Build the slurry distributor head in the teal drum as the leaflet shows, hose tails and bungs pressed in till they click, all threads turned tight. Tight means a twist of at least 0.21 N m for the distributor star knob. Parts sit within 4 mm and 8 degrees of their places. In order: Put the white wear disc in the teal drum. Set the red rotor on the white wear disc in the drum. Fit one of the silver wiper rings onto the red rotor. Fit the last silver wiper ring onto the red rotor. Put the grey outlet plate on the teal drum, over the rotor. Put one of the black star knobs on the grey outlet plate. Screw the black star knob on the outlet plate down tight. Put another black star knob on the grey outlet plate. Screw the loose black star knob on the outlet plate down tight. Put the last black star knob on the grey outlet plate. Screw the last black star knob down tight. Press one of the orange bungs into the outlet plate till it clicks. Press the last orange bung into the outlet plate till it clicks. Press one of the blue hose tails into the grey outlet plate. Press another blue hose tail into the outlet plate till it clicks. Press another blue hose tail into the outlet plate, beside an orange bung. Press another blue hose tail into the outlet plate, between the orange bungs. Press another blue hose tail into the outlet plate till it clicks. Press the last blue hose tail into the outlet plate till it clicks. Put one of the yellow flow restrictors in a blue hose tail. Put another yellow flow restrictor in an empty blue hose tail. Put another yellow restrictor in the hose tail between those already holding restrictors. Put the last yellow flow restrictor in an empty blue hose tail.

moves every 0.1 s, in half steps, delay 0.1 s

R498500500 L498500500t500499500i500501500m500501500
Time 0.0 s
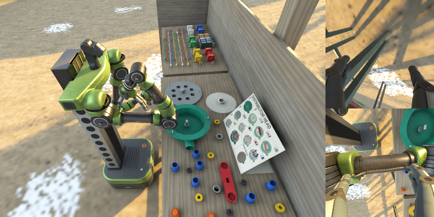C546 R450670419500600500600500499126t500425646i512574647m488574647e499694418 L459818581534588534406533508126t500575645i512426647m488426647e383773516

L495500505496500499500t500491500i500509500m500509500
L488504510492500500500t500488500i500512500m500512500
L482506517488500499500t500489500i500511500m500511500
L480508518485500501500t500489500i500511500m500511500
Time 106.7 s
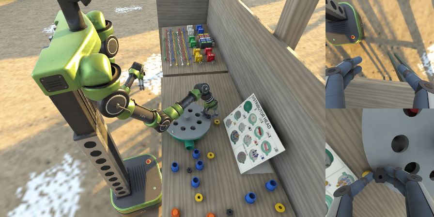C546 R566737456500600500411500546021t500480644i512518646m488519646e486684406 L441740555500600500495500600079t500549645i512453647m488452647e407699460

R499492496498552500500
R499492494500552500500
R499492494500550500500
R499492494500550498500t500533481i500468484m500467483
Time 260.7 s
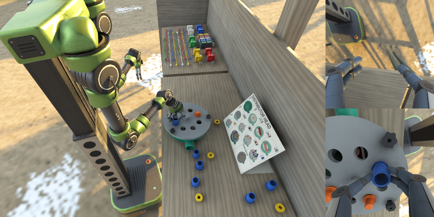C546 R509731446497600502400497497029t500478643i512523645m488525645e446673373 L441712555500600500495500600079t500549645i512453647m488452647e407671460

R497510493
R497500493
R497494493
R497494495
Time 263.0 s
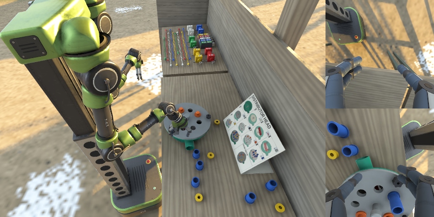C546 R516727406499600501402499521079t500451645i512547647m488548646e428671360 L441712555500600500495500600079t500549645i512453647m488452647e407671460

R606530368497532497500
R615534377498532498500
R609542393498528500500
R593548410498524500500
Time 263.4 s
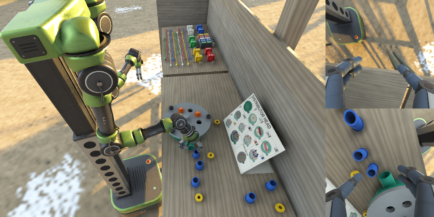C546 R532732386500600501407500538079t500451645i512548647m488548646e435673369 L441712555500600500495500600079t500549645i512453647m488452647e407671460

R562550440498518500500
R534548466498512498500
R513534486
hold
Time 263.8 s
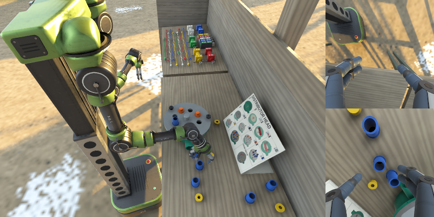C546 R542740376500600500411500547079t500451645i512548647m488548646e442673371 L441712555500600500495500600079t500549645i512453647m488452647e407671460

hold
R500502500
hold
hold
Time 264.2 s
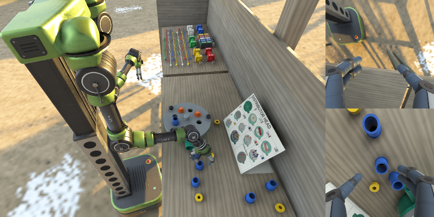C546 R543742376501600500412501547079t500451645i512548647m488548646e443673371 L441712555500600500495500600079t500549645i512453647m488452647e407671460

R494516499t500509500i500492500m500491500
R490532500500500502500t500512500i500488500m500488500
R488548499t500512500i500488500m500488500
R492552498t500512500i500488500m500488500
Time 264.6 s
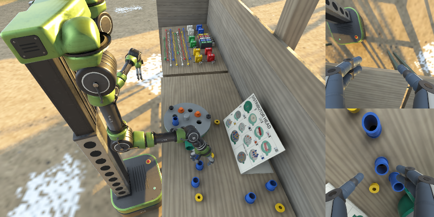C546 R542745376500600500412500547063t500460646i512540647m488540646e443673371 L441712555500600500495500600079t500549645i512453647m488452647e407671460

R494544499t500512500i500488500m500488500
R496532499t500512500i500488500m500488500
R498518500t500511500i500488500m500488500
Rt500510497i500492498m500492498
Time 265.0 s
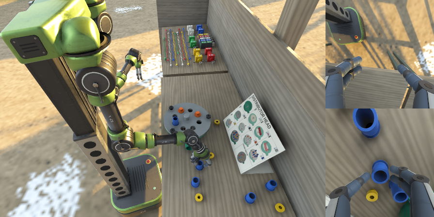C546 R541752376500600500412500547036t500473646i512527647m488527646e444673371 L441712555500600500495500600079t500549645i512453647m488452647e407671460

Rt500523490i500483494m500482494
Rt500535481i500472488m500472488
Rt500537479i500470487m500469487
Rt500536480i500469486m500468486
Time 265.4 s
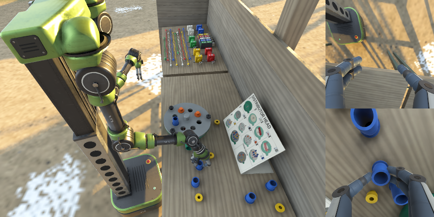C546 R541752376500600500412500547029t500478644i512524646m488525646e444673371 L441712555500600500495500600079t500549645i512453647m488452647e407671460

Rt500535481i500468486
Rm500467486
R498488498
R498466500500502500500
R497434514500506500500
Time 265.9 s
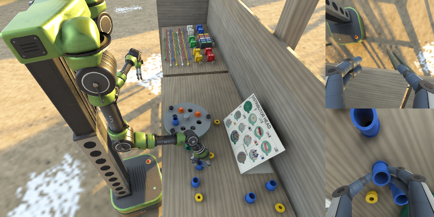C546 R541752376500600500412500547029t500478643i512524646m488525646e444673371 L441712555500600500495500600079t500549645i512453647m488452647e407671460

R496402538502510500500
R493388572503514503500
R492388605503516503500
R490400631503518505500
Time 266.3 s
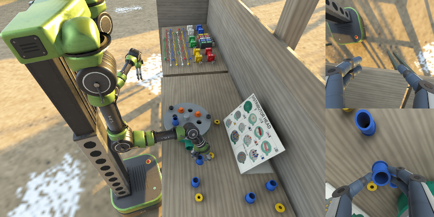C546 R541739381500600501414499551029t500478643i512524646m488525646e443673371 L441712555500600500495500600079t500549645i512453647m488452647e407671460

R490414651503520503500
R490434661502520502500
R488454669502520502500
R487474665502518502500
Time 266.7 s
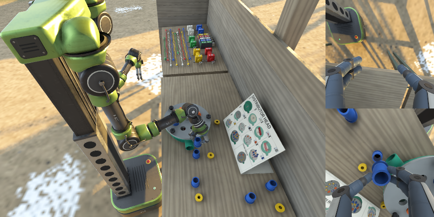C546 R540724406498600502421498561029t500478643i512524646m488525646e453673376 L441712555500600500495500600079t500549645i512453647m488452647e407671460

R488490651502516500500
R488504620502514500500
R492518582
R494520548
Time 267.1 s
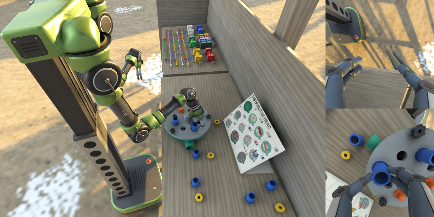C546 R538723430498600502426497568029t500478643i512524646m488525646e461671385 L441712555500600500495500600079t500549645i512453647m488452647e407671460

R495516522
hold
hold
hold
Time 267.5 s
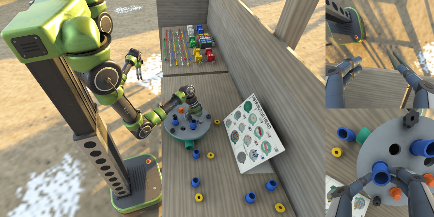C546 R538725434498600502427497569029t500478643i512524646m488525646e462670387 L441712555500600500495500600079t500549645i512453647m488452647e407671460

Rt500534482
hold
R498502498502500500500
R497506497
R497510497
R497512497502500500500
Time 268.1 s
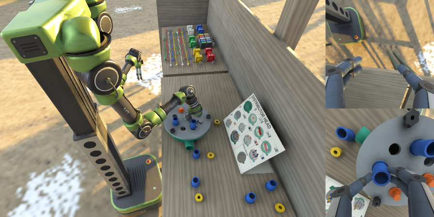C546 R538726434498600503427496569029t500478643i512524646m488525646e462671386 L441712555500600500495500600079t500549645i512453647m488452647e407671460

R498514498
R498514500
R498514500
R498514500
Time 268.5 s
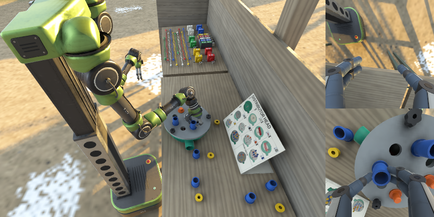C546 R537728434497600504427496569029t500478643i512524646m488525646e462671386 L441712555500600500495500600079t500549645i512453647m488452647e407671460

R498514498
R498510498
hold
hold
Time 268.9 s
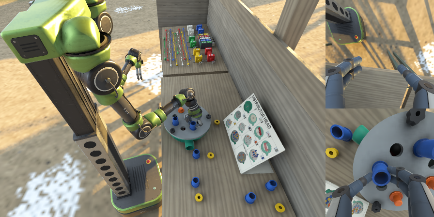C546 R537730434498600504427496569029t500478643i512524646m488525646e462671386 L441712555500600500495500600079t500549645i512453647m488452647e407671460

hold
R498510498
R498520498
R497524497
R497528497t500533484m500467485
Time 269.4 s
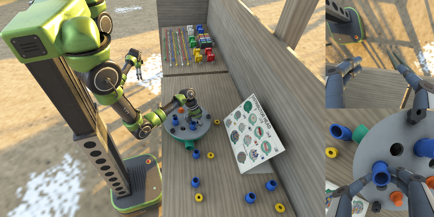C546 R538731434498600504427496569029t500478643i512524646m488525646e462670387 L441712555500600500495500600079t500549645i512453647m488452647e407671460

R497530497t500535480i500469487m500469487
hold
R497518495
R497508495
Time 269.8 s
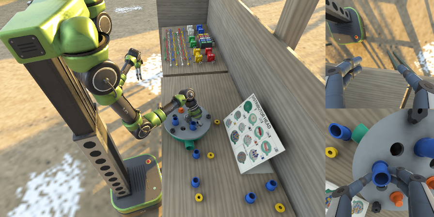C546 R538731434498600504427496569028t500479643i512524646m488525646e462670387 L441712555500600500495500600079t500549645i512453647m488452647e407671460

R497500495
R497494495
R497494497
R497494497
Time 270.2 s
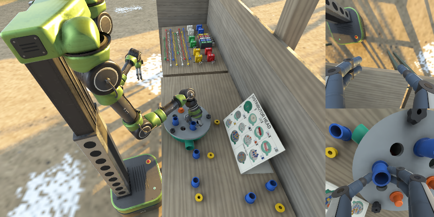C546 R538731434497600504427495569029t500479643i512524646m488525646e462671386 L441712555500600500495500600079t500549645i512453647m488452647e407671460

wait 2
Rt500527487i500476491m500475491
R497496497t500510497i500491498m500491498
Rt500499500i500501500m500501500
Rt500498500i500502500m500502500
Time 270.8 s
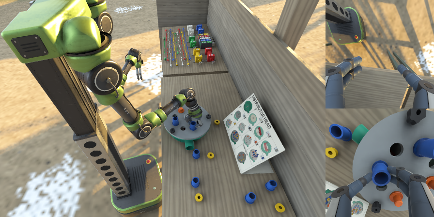C546 R538731434497600504427495569031t500477643i512525646m488526646e462671386 L441712555500600500495500600079t500549645i512453647m488452647e407671460

R497496495t500498500i500503500m500503500
R495496495t500497500i500504500m500504500
R481498482500498498500t500486501i500513500m500512500
R463504463498496498500t500477502i500520500m500521500
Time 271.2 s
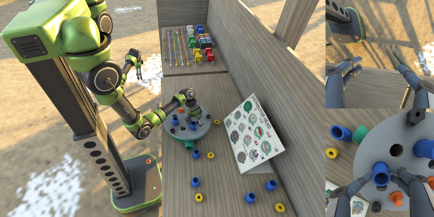C546 R537730433498600504427496568041t500472644i512530646m488531646e461671386 L441712555500600500495500600079t500549645i512453647m488452647e407671460

R440510430498494498500i500518500m500517500
R425514400497490497500
R433516367497488497500t500495500
R454512343497486497500m500501500
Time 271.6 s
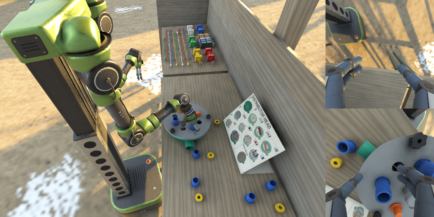C546 R528732422499600502425497566077t500453645i512547647m488547647e453673378 L441712555500600500495500600079t500549645i512453647m488452647e407671460

R482508330497484497500
R503506325497484497500t500499500
R518504324497484497500
R524504323497486497500
